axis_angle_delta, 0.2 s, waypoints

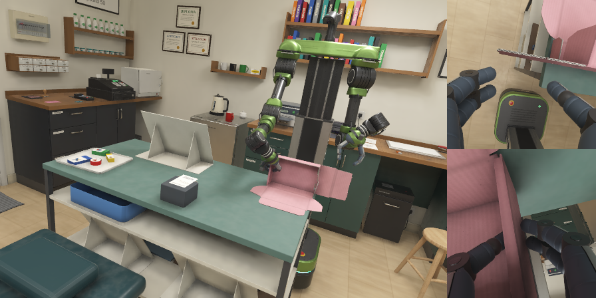R 540 -98 941, -68 -1 -73, -10 -99 11, 9, tips 0 -17 144, 12 8 146, -12 12 145. L 453 250 1059, 35 -11 -93, 10 -98 15, 59, tips 0 39 145, 12 -37 146, -12 -37 147. Base. Camera 1919 191 1439, -88 -37 -29, -41 90 12

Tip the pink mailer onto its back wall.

right position: 0.0 0.0 0.1; rotation: 0.19 0.81 0.55 0.4; gripper: 3.3; thumb: 0.0 -1.5 0.1; index: 0.0 1.8 0.1; middle: 0.0 1.4 0.1
left position: 0.4 0.9 -0.1; rotation: 0.05 -0.99 0.12 0.9; gripper: 5.9; thumb: 0.0 0.0 0.0; index: 0.0 0.0 0.0; middle: 0.0 0.0 0.0
base: 0.0 0.0 0.0
